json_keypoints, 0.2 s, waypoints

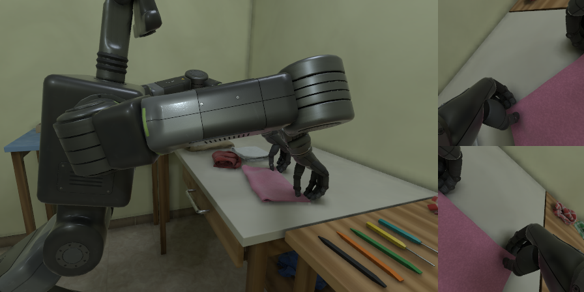R 578 -48 817, -14 -1 -99, 99 1 -14, 17, tips 15 31 125, 21 62 125, 4 63 125, -12 63 121, -28 64 109. L 602 158 817, -13 2 -99, -97 18 13, 17, tips 15 -30 125, 21 -62 125, 4 -62 126, -12 -61 122, -28 -64 109. Base. Camera 136 -632 1139, 27 93 -26, 96 -27 4
{"right": {"points": [594.7, -47.0, 935.4, 559.6, -47.9, 819.2, 595.9, -47.4, 814.0], "thumb": [15.0, 31.0, 124.6], "index": [21.0, 62.3, 125.1], "middle": [4.2, 62.9, 125.1], "ring": [-12.2, 63.4, 121.3], "little": [-27.9, 64.1, 109.3]}, "left": {"points": [617.4, 155.5, 935.8, 583.6, 161.7, 819.3, 619.6, 155.0, 814.4], "thumb": [14.8, -30.0, 124.8], "index": [20.9, -62.2, 125.4], "middle": [4.1, -61.6, 125.5], "ring": [-12.2, -61.4, 121.9], "little": [-27.5, -64.2, 109.0]}, "base": [0.0, 0.0, 0.000]}

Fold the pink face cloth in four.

{"right": {"points": [594.8, -46.7, 933.9, 564.1, -47.6, 817.1, 591.5, -47.3, 813.2], "thumb": [15.0, 35.1, 124.5], "index": [21.0, 58.3, 125.1], "middle": [4.2, 57.8, 125.1], "ring": [-12.2, 59.4, 121.3], "little": [-27.9, 59.0, 109.3]}, "left": {"points": [617.3, 155.7, 933.4, 588.6, 161.1, 816.2, 614.1, 156.4, 812.7], "thumb": [14.8, -36.6, 124.8], "index": [20.9, -56.7, 125.4], "middle": [4.1, -56.5, 125.5], "ring": [-12.2, -55.4, 121.9], "little": [-27.6, -59.1, 109.0]}}
